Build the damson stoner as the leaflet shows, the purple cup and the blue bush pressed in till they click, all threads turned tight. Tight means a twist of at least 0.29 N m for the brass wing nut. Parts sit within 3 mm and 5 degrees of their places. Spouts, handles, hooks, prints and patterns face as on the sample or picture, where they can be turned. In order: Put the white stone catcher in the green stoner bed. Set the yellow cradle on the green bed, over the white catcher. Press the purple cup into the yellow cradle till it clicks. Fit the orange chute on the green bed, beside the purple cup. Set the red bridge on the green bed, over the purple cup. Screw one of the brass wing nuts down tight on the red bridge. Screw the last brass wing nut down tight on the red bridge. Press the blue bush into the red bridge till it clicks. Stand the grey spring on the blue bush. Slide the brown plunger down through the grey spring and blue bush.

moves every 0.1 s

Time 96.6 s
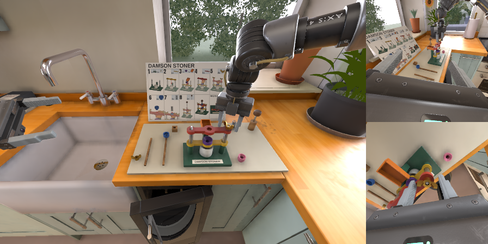C538 R545584347501600500593500463053e588496304 L418552322591507541537528412110e352595251

R501500500500437500500
R500500500499436500500e500500500
R500500500499437500500e500502501
R500500500500437500500
R500500500500437500500e502502500
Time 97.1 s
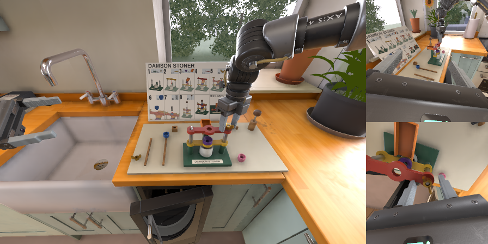C538 R545584347500600500580500559053e588496304 L418552322591507541537528412110e352595251

R501500500500437500500
R500500500499437500500e501501501
R500500500499437500500
R499500500500437500500e500499500
R500500500500439500500e502501500
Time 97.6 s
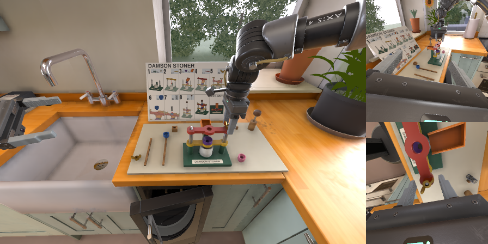C538 R545584347501600500491500600053e587496304 L418552322591507541537528412110e352595251

R501499499500448500500
R501500500499459500483
R501500500500474500500
R500500500500484500500
hold
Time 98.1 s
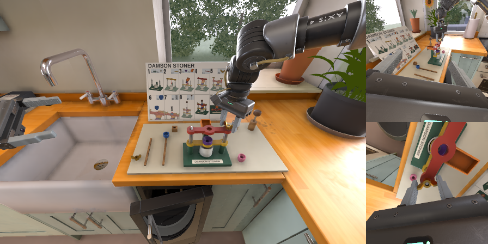C538 R545584347500600500436500577042e587495303 L418552322591507541537528412110e352595251

hold
hold
hold
hold
R500499500500514500500
R500499500500529500500
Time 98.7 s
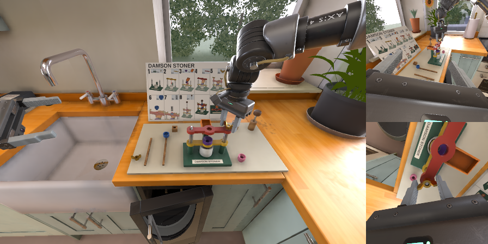C538 R545584347501600500442500582041e587495303 L418552322591507541537528412110e352595251

R500499500500546500500
R500499500500555500500
R500499500500561500500
R500499500501563500500
R500499500501563500500
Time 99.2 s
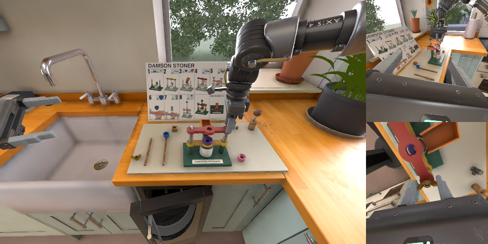C538 R545584347501600500529500596041e590500306 L418552322591507541537528412110e352595251

R500499500501563500500e504507504
R500499500501563500500e500500500
R500499500501562500500
R500499500501562500500e499500500
R500500500500563500500e498498499
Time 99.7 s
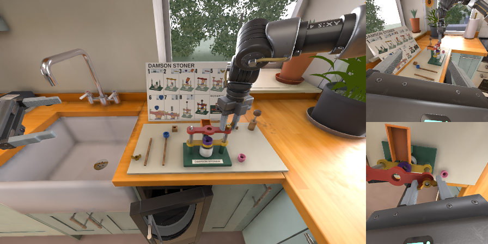C538 R545584347500600500597500526041e591502307 L418552322591507541537528412110e352595251

R500500499500563499500
R499500499500563499500e498498500
R499500499500562500500e499499500
R499500499500563500500
R499500499500563500500e498499500
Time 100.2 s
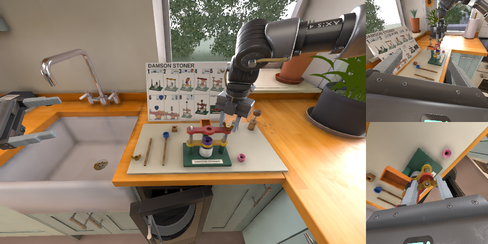C538 R545584347500600500572500431041e591502307 L418552322591507541537528412110e352595251

R499500499500563500500
R499500499500563500500e497497499
R499500500500563500500e498499499
R499500500500563500500
R499500500500563500500e499500500
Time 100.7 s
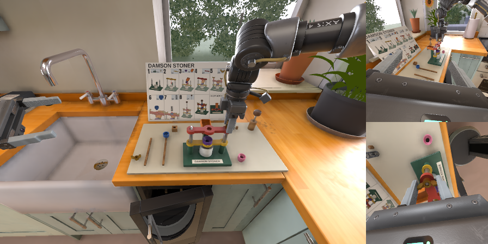C538 R545584347501600500479500402041e591501307 L418552322591507541537528412110e352595251

R499500500500562500500
R499500500500561500500e500500500
R499500500500553500500e499498499
R499500500500541500511
R499499500500527500500
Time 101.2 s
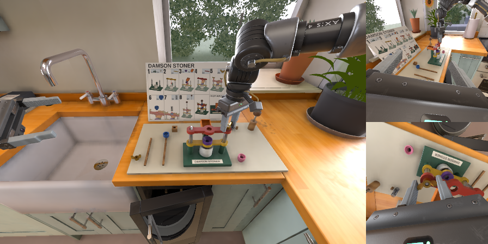C538 R545585347500600499413500450045e590501307 L418552322591507541537528412110e352595251

hold
R500500500500493500500
R501500500500474500500e497494496
R501500500500457500500
R501500500500447500500
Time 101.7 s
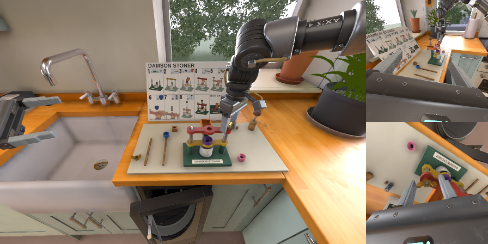C538 R545584347500600500432500426052e590500306 L418552322591507541537528412110e352595251

R500500499500443500500
R500500500500442500500e495489493
R500500500500441500500
R500500500500441500500e497495497
R500499499500442500500
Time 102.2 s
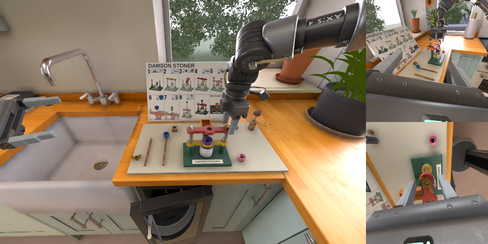C538 R545584347501600500521500402052e588496304 L418552322591507541537528412110e352595251

R500500500500442500500
R501500500500442500500e501500500
R500500500500442500500
R501500500500442500500e503504502
R500500500500441500500
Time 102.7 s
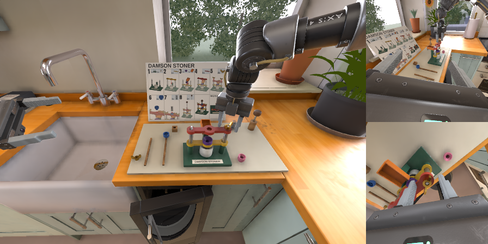C538 R545584347501600500591500460052e588496304 L418552322591507541537528412110e352595251

R500500500499441500500
R500499500499441500500e500500500
R500499500500441500500
R500500500500442500500e504503502
R501500500500441500500
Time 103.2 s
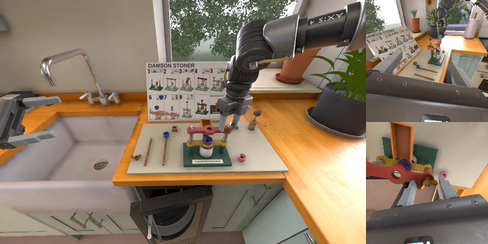C538 R545584347501600500590499543052e588496304 L418552322591507541537528412110e352595251

R500500500499441500500
R501500500500441500500e501501500
R500500500500441500500
R500500499500441500500e504504502
R500500500499443500500
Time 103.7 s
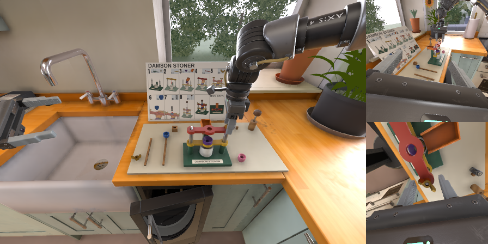C538 R545584347501600500508500600052e588496304 L418552322591507541537528412110e352595251

R500500500499450500500
R501500500500460500460e499499499
R500499499500474500460
R500500499500485500461
hold
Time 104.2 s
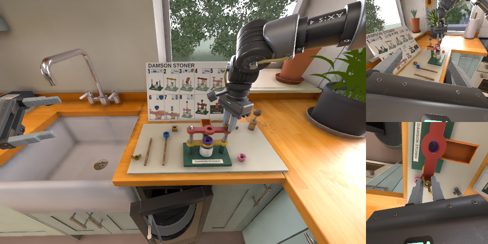C538 R545584347501600500459500591018e588496304 L418551322591507541537528412110e352595251

hold
hold
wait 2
R500500500500514500500
R500500500500529500500
R500500500500544500500
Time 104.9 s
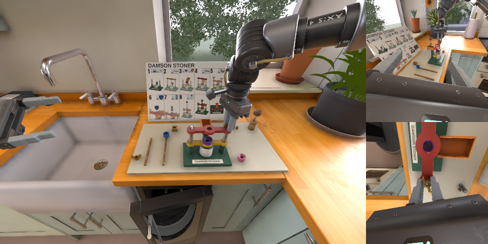C538 R545584347501600500480500598018e588496304 L418551322591507541537528412110e352594251

R500500500500552500500
R500500500500557500500
R500500500501559500500
R500500500501559500500
R500500499501559500500e505507504
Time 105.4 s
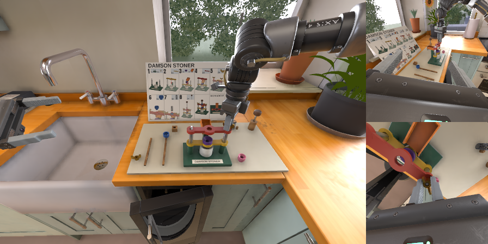C538 R545584347501600500566500575018e590501307 L418551322591507541537528412110e352594251

R500500499501559500500e502500500
R500500499500559500500e501498499
R500500499500558500500e500500500
R500500499500559500500e499499499
R500500499500559500500
